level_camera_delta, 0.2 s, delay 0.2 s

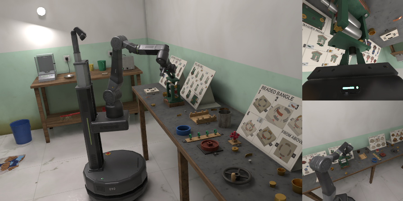R 121 467 1946, 31 74 60, -89 0 45, 21. Base. Camera 688, -2 32 95, 100 8 0

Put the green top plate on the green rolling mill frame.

R499508499500500500479 B500500500
